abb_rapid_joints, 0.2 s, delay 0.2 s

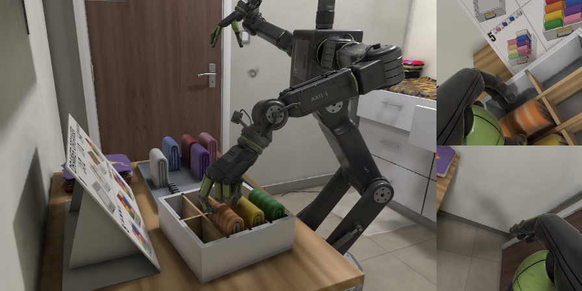R joints 119 56 -73 129 -87 101 -108, 364 -187 425, 0 0 -100, 100 0 0, 96, tips 15 -12 123, 21 106 124, 4 106 125, -13 107 122, -28 104 102. L joints 95 87 -113 77 81 -36 23, 449 640 121, 0 0 -100, -91 -42 0, 44, tips 15 -17 124, 24 -76 125, 7 -77 125, -10 -41 64, -22 -40 58. Torso joints 454. Base. Camera 507 1311 488, -7 -94 -32, -100 7 0
T_ROB_R: MoveAbsJ [119.2,55.9,-73.1,128.5,-86.9,100.8,-107.7], vmax, fine, tool0;
T_ROB_R: g_MoveTo 96.0;
T_ROB_R: Set_thumb [15.0,-12.0,123.1];
T_ROB_R: Set_index [21.1,105.7,124.2];
T_ROB_R: Set_middle [4.0,106.3,125.3];
T_ROB_R: Set_ring [-12.5,106.7,121.6];
T_ROB_R: Set_little [-28.1,104.4,102.2];
T_ROB_L: MoveAbsJ [94.5,87.0,-113.2,76.7,80.7,-36.3,22.8], vmax, fine, tool0;
T_ROB_L: g_MoveTo 44.4;
T_ROB_L: Set_thumb [14.5,-17.0,124.3];
T_ROB_L: Set_index [23.7,-76.3,125.0];
T_ROB_L: Set_middle [6.6,-76.6,125.4];
T_ROB_L: Set_ring [-10.0,-41.0,64.3];
T_ROB_L: Set_little [-21.8,-39.7,58.3];
Set_torso [454.0];
Set_base [0.0,0.0,0.0];

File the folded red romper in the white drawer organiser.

T_ROB_R: MoveAbsJ [119.1,55.9,-73.2,128.4,-87.0,100.8,-107.8], vmax, fine, tool0;
T_ROB_L: MoveAbsJ [99.1,89.3,-105.7,90.3,70.9,-50.5,33.3], vmax, fine, tool0;
T_ROB_L: g_MoveTo 44.8;
T_ROB_L: Set_thumb [14.6,-17.0,124.4];
T_ROB_L: Set_index [23.8,-76.8,125.0];
T_ROB_L: Set_middle [6.6,-77.2,125.4];
T_ROB_L: Set_ring [-10.0,-40.2,65.6];
T_ROB_L: Set_little [-20.8,-39.7,59.3];
